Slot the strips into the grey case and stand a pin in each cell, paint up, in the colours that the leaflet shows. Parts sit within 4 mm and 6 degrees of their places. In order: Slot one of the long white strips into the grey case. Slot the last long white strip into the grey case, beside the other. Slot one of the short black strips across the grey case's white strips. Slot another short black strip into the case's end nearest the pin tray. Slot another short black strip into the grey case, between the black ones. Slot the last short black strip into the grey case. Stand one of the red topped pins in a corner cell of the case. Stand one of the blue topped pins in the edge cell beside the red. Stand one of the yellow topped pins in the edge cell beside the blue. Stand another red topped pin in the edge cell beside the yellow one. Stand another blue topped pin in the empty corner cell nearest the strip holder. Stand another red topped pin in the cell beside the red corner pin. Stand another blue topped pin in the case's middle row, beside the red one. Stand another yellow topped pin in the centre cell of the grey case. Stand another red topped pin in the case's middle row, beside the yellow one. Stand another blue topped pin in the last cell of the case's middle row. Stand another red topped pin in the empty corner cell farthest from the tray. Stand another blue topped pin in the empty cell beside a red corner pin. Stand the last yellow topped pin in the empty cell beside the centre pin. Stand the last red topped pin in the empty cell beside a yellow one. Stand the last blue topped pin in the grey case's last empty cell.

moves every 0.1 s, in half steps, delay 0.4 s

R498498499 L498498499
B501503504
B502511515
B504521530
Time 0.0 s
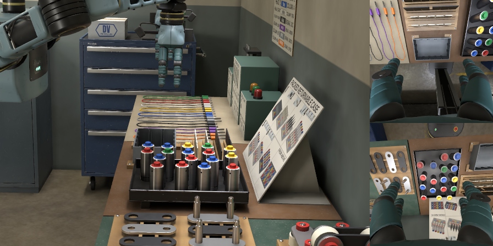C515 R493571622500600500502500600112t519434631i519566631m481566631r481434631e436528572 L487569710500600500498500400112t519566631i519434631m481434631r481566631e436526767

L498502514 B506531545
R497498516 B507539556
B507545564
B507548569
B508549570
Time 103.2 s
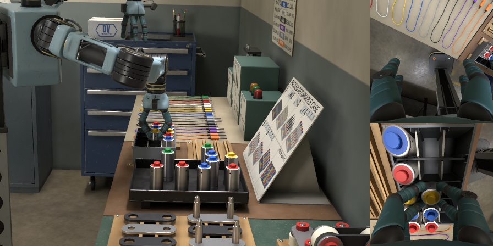C515 R480633709500600500400500499024t519480630i519520630m481520631r481480630e467568634 L454569808500600500544500410112t519566631i519434631m481434631r481566631e384526835

R504434401t500503500m500499500
R506470366
R506492352r500501500
R507506348
R507508350498500499500
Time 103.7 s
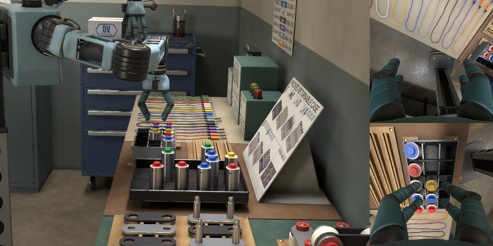C515 R480614703500600500400500499034t518474631i519524631m481525631r481475631e462561626 L455569808500600500544500410112t519566631i519434631m481434631r481566631e384526835

R507508350
R507508350e386466462
R507508350e395474473
R507508350
R507510350
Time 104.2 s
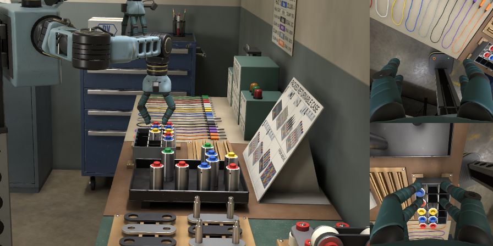C515 R482614671500600501400500498032t518476631i519524631m481524631r481476631e435551608 L455569807500600500544500410112t519566631i519434631m481434631r481566631e384526835

R507510350
R507508350e452490499
R506508354e469500499
R504506374
R504504401
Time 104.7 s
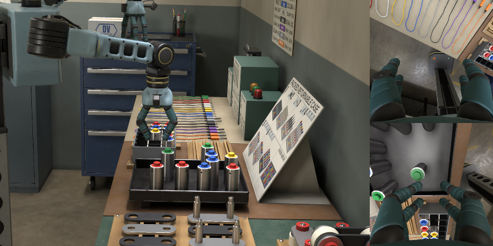C515 R484616638500600501400500498032t518476631i519524631m481524631r481476631e416545604 L455569807500600500544500410112t519566631i519434631m481434631r481566631e384526835

R501502440
hold
hold
hold
hold
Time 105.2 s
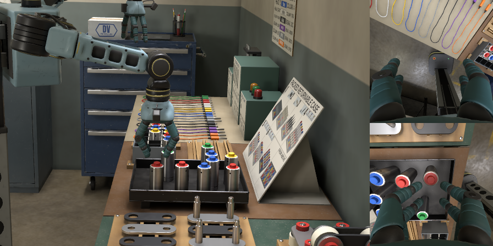C515 R485618610500600501400500498032t518476631i519524631m481524631r481476631e411545604 L455569807500600500544500410112t519566631i519434631m481434631r481566631e384526835

R499526502t500505500i500495500m500495500r500505500
R499550502
R498554501t500505500i500495500m500495500r500505500
R498538501t500505500i500495500m500495500r500505500
R496520501t500505500i500495500m500495500r500505500
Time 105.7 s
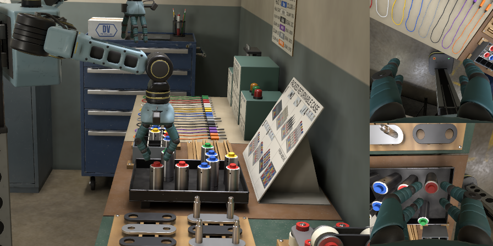C515 R485618608500600500400500498032t518476631i519524631m481524631r481476631e411545604 L455569807500600500544500410112t519566631i519434631m481434631r481566631e384526835

Rt500505500i500495500m500499500r500505500
Rt500501500i500501500m500501500r500502500
Rt500505498i500493497m500492497r500507497
Rt500509496i500486494m500484494r500515494
Rt500513494i500480491m500479491r500520491
